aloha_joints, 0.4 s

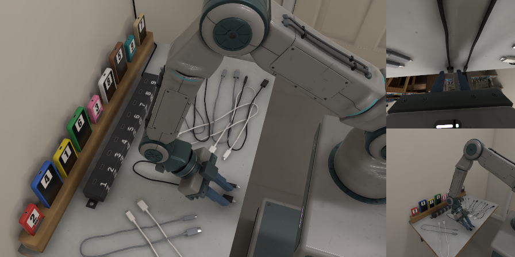R joints -8 51 6 113 4 61 9, 346 98 22, -71 -2 -71, 2 -100 0, 30. Torso joints 523. Base. Camera 281 528 891, 18 -55 -81, -95 -31 -1
[-0.132, 0.889, 0.111, 1.965, 0.075, 1.063, 0.154, 0.27, 0.523, 0.000, 0.000, 0.000]

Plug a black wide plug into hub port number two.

[-0.133, 0.901, 0.110, 1.961, 0.075, 1.056, 0.153, 0.27, 0.523, 0.000, 0.000, 0.000]
